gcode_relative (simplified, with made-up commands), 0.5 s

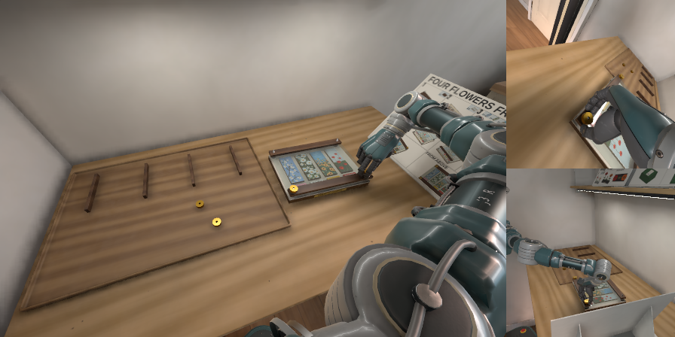R 237 -642 65, 1 0 -100, 5 100 0, 30, tips 15 24 124, 24 69 125, 6 69 126, -10 40 66, -21 39 59. Base. Head -38 46. Camera 115 -56 558, 55 -42 -72, -61 -79 0

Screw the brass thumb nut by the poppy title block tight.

G91 G1 X0.2 Y-0.1 Z0.1 A0.2 B-0.1 C3.0 S18.3
M100 (thumb) -0.2 1.1 0.1
M100 (index) 0.0 -8.4 0.1
M100 (middle) 0.0 -4.1 0.2
